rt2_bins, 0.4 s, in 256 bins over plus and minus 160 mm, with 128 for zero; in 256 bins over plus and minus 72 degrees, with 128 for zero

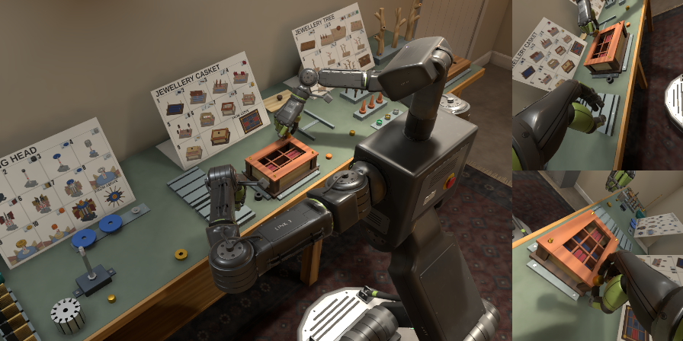R 536 -95 80, 7 2 -100, -12 99 1, 14, tips 18 27 107, 18 67 108, 6 43 74, -10 40 65, -22 39 59. L 371 278 124, -1 -1 -100, -64 77 0, 13, tips 15 -33 124, 23 -61 125, 6 -61 126, -9 -40 66, -21 -39 59. Base. Camera -391 886 1125, 56 -50 -67, -67 -74 -1

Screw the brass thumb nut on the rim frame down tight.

0 127 129 127 124 128 193 219 128 128 128 128 128 128 128 128 128 128 128 128 128 128 128 128 128 128 128 128 128 219 128 128 128 128 128 128 128 128 128 128 128 128 128 128 128 128 128 128
